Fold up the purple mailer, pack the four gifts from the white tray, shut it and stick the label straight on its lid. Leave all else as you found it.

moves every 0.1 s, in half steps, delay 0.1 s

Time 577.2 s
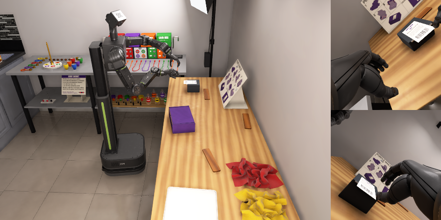C530 R517724782573568495568427496023t513521605i520557606m505557605r492534556l482533550e427728723 L514716824500600500400500509050t513492605i518429605m504429605r490429602l477427592e440668884

Rt499497501i500502501m500501501r500500501
Rr500500501
hold
hold
R498498496
hold
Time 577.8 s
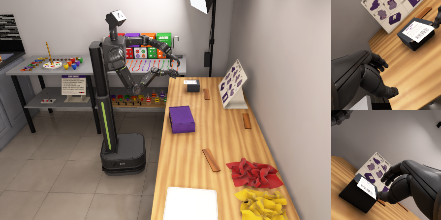C530 R517724782573568495568427496022t512522605i520557606m505556605r492534555l482533550e427728723 L514715824500600500400500509050t513492605i518429605m504429605r490429602l477427592e440668884

hold
hold
R498498499
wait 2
R510524498500500484500
R521552499498500470500
R534570499497500462500
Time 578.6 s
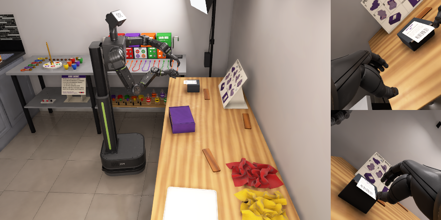C530 R517724782574567495567426496022t512522605i520557606m505556605r492534555l482533550e427728723 L514715824500600500400500509050t513492605i518429605m504429605r490429602l477427592e440668884

R544570500498498465500
R555554498499498476500
R561538495
R562520494
R555508493
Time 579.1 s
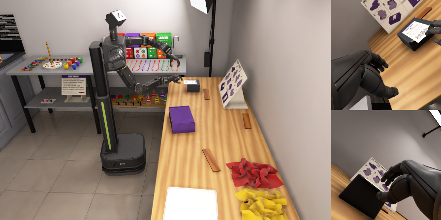C530 R527736782586550494550413497022t512522605i520557606m505556605r492534555l482533550e431726725 L514715824500600500400500509050t513492605i518429605m504429605r490429602l477427592e440668884

R538500495
hold
hold
Rt501504500i500496500m500497500
Rt501506500i500494500m500495500
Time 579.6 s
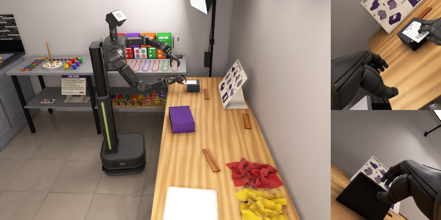C530 R535738781587550495550413497022t512522605i520557606m505556605r492534555l482533550e436723727 L514715824500600500400500509050t513492605i518429605m504429605r490429602l477427592e440668884

Ri500494500
Rt500505500i500494500m500495500
Rt500505500i500494500m500495500
Rt500505500i500494500m500495500
Rt500505500i500493500m500495500
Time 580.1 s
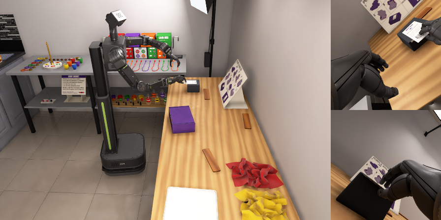C530 R535738781586550495550413497009t513528605i520550606m505551605r492534555l482533550e436723727 L514715824500600500400500509050t513492605i518429605m504429605r490429602l477427592e440668884

Rt500505500m500495500
Rt500501500i500498499m500495500
Rt500507497i499495498m500498498
Rt501513495i498493497m500497497r500500498l500500498
Rt502517493i498491497m500495496
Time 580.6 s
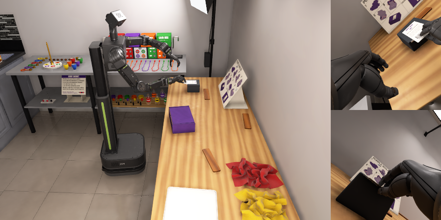C530 R535737781587550495550413497001t513531605i520545606m505545606r492534555l482533550e436723727 L514715824500600500400500509050t513492605i518429605m504429605r490429602l477427592e440668884

Rt501514494m500494496r500500497
R497490497i497490496l501500498
R496478499t501512495r500500498
R491464498m499494497r500500498l501500498
R486452499
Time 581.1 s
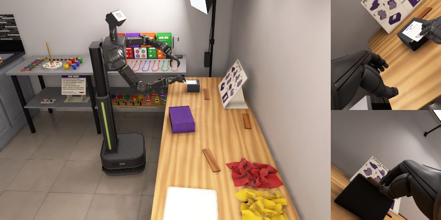C530 R535736781587550495550413497000t513535604i520544606m506544604r492534552l483533547e436723727 L514716824500600500400500509050t513492605i518429605m504429605r490429602l477427592e440668884

R480442499m499496498r500500498l500500498e497502487
R478432498
R477416497i499492497r500500498l500500498
R475404490500500500500
R473412457499498502500
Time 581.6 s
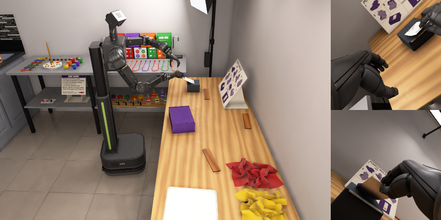C530 R532724781586550495550413497000t512535603i519543605m505544604r492533550l482533545e435724724 L514715824500600500400500509050t513492605i518429605m504429605r490429602l477427592e440668884

R473430419500494503500m500495498r500501499l500501499e486504419
R478458384499490504500e479498386
R483478365501488506500e475488369
R487492361499488507500e469478364
R488496359498488506500r499501499l500501499e466468364
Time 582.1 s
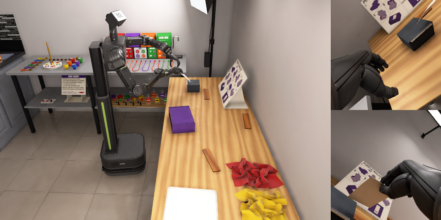C530 R527711765585553498553415499000t513535604i521542605m505545604r492534548l482534543e431724708 L514715824500600500400500509050t513492605i518429605m504429605r490429602l477427592e440668884

R488496359498490506500e463456365
R488498359499490504500e459446369
R488498359501490506500e454436375
R487498361499490504500t502512496r500501499e451430386
R487496361499492504500e449426397
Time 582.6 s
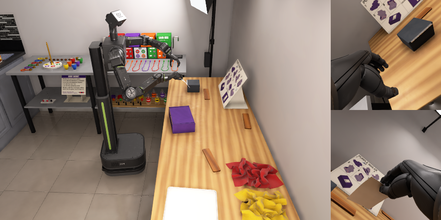C530 R525711736582557505556418504000t513535604i521542605m505545604r491535547l482535543e423715679 L514715824500600500400500509050t513492605i518429605m504429605r490429602l477427592e440668884

R488496362500494503500e447426410
R488496362500496503500
R488498362499496502500
R487498361
R487498363500498500500
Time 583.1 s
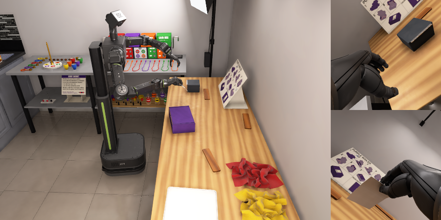C530 R523711710581558509558419507000t513535604i521543605m505545605r491536547l482535543e411700660 L514715824500600500400500509050t513492605i518429605m504429605r490429602l477427592e440668884

R487498363
R488500362
R487500361500502497500
R485500359501504496500
R484500361e492556545
